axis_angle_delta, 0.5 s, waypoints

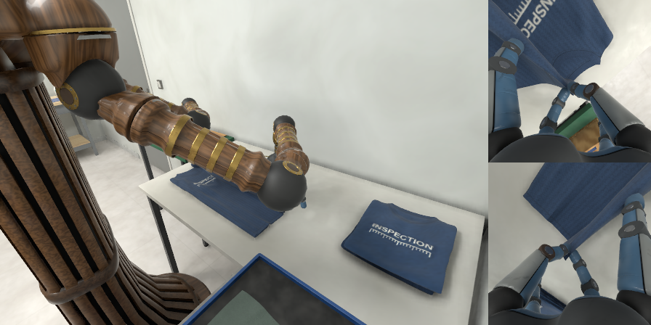R 602 -241 106, -13 -3 -99, 97 18 -13, 0, tips 0 -9 180, 128 0 171, 1 10 180, -116 0 177. L 486 372 106, -14 -2 -99, -97 -18 14, 0, tips 0 7 180, 115 0 177, 1 -11 180, -116 0 177. Base. Camera 58 -861 694, 47 75 -47, 82 -57 -8

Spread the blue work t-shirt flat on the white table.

right position: -4.4 -0.9 3.7; rotation: -0.14 0.99 0.00 3.3; gripper: 0.0; thumb: 0.0 2.7 -1.8; index: 0.1 0.0 -0.1; middle: 0.0 -3.7 -2.7; ring: 0.0 0.0 0.0
left position: -4.5 -0.8 3.6; rotation: -0.20 0.98 0.00 3.2; thumb: 0.0 -2.6 -1.7; middle: -0.1 3.6 -2.6; ring: 0.0 0.0 0.0
